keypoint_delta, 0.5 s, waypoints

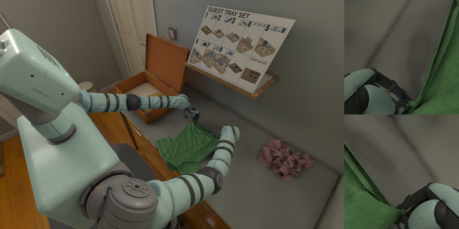R 266 804 527, -4 100 -7, 55 8 83, 0, tips 12 45 100, 19 45 104, 3 43 102. L 93 807 720, -8 100 -2, -94 -8 -33, 0, tips 13 -46 100, 18 -50 106, 4 -35 99. Base. Camera 836, -5 72 69, 100 7 0

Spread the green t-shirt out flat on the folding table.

R508507507498500499498500499t506523484i497477487m501493496 L509507507498500499498501499t505476482i498529485m500501499 B579500500
